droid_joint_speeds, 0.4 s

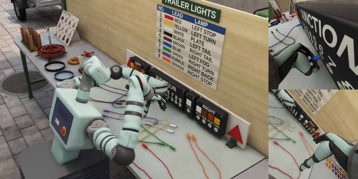R joints -67 92 146 114 164 -131 79, 310 -385 1142, 0 0 -100, 100 0 0, 81, tips 13 -10 103, 18 89 104, 3 90 105. L joints 126 20 -110 53 -123 99 -48, 724 37 847, 51 -15 -84, 0 -98 18, 2, tips 15 -28 90, 16 -47 91, 5 -38 53. Torso joints 98. Base. Camera -393 -1303 1918, 47 73 -50, 84 -54 0

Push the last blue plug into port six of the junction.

[0.00, 0.00, -0.01, 0.00, -0.01, 0.00, 0.00, 0.00, 0.000, 0.000, 0.000, 0.000, 0.000, 0.000, 0.000, 0.000, 0.000, -0.02, -0.05, 0.00, -0.13, 0.01, -0.01, -0.07, 1.00, 0.000, 0.000, 0.000, 0.000, 0.000, 0.000, 0.000, 0.000, 0.000, 0.000, 0.000, 0.000, 0.000]
